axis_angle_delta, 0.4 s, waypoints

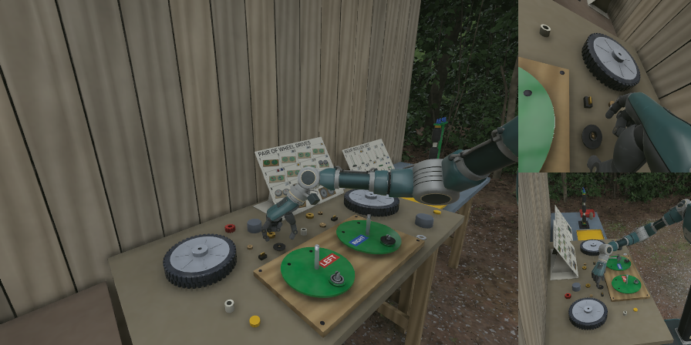R 625 -24 42, 0 0 -100, 53 85 0, 43, tips 15 7 120, 15 87 121, 6 43 74, -10 41 66, -22 39 60. Base. Camera 75 439 501, 77 -56 -31, -60 -80 -5

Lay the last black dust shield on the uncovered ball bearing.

position: 0.0 0.0 -1.2; rotation: 0.04 0.00 1.00 2.6; gripper: 4.3; thumb: 0.0 0.0 -0.2; index: 0.0 -0.2 -0.2; middle: 0.0 0.0 0.0; ring: 0.0 0.0 0.0; little: 0.0 0.0 0.0
base: 0.0 0.0 0.0
